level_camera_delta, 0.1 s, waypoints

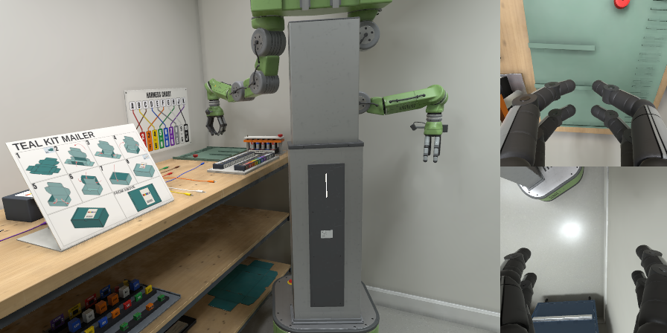R 760 332 1510, 0 100 0, 51 0 86, 126, tips 18 -74 147, 18 74 147, -18 74 147, -18 -74 147. L -199 247 2015, 2 100 0, -90 2 44, 20, tips 18 18 147, 18 -18 147, -18 -18 146, -18 18 147. Base. Camera 370, -1 22 98, 100 5 0

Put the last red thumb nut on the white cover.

R501501500 L433517474501454502501t500500500i500500500m500500500r500500500 B500500500
